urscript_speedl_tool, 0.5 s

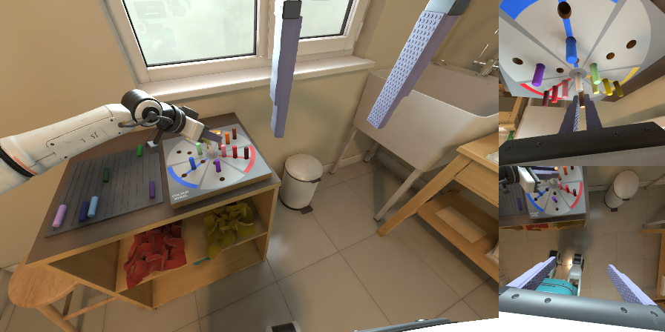R 105 128 210, 0 100 0, 99 0 15, 128. L -113 370 503, 43 71 56, -80 0 60, 13. Base. Camera 451, 0 71 70, 100 0 0

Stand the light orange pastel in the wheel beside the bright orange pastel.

speedl(in_tool([0.000, 0.000, 0.000, 0.00, 0.00, 0.00]), a=5) # right
rq_move(0) # right
speedl(in_tool([0.028, 0.000, 0.029, 0.00, -0.01, 0.00]), a=5) # left
rq_move(206) # left
set_base([0.000, 0.000, 0.000])
